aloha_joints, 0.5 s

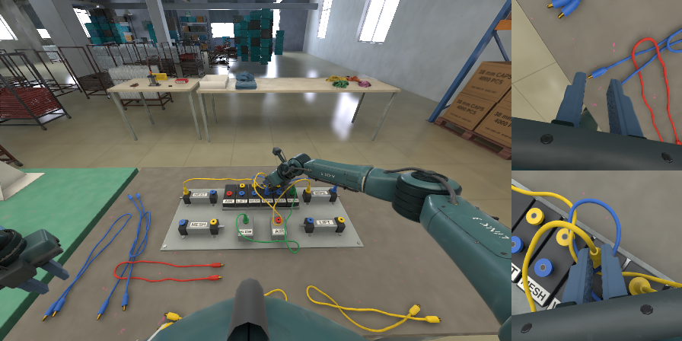R joints 74 23 -95 62 -95 33 -6, 654 -67 88, 46 45 -76, 70 -71 1, 11. L joints 23 111 -50 125 93 -59 -108, 268 450 152, 0 0 -100, 77 -64 0, 24. Torso joints 426. Base. Head -2 39. Camera 114 -2 585, 78 -2 -63, -3 -100 0
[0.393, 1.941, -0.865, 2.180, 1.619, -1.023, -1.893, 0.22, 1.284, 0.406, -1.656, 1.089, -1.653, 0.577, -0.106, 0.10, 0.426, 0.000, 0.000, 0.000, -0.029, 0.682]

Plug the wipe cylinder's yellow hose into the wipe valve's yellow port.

[0.392, 1.941, -0.867, 2.181, 1.617, -1.021, -1.891, 0.22, 1.284, 0.419, -1.653, 1.108, -1.662, 0.568, -0.093, 0.00, 0.426, 0.000, 0.000, 0.000, -0.028, 0.682]
